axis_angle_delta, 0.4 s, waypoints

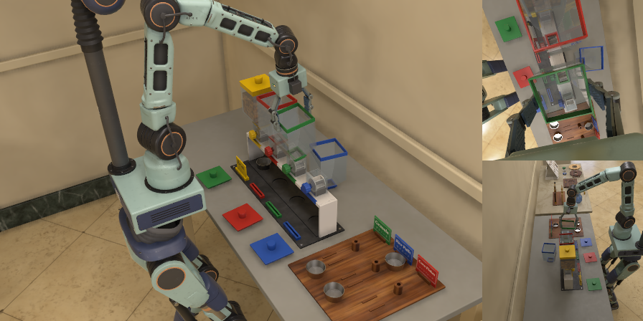R 441 -32 1107, 13 9 -99, 99 0 13, 99. Base. Camera -271 -1274 1945, 32 76 -57, 90 -44 -8

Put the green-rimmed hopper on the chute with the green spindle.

position: 0.7 0.5 -0.3; rotation: -0.67 0.74 -0.02 3.4; gripper: 9.3
base: 0.0 0.0 0.0
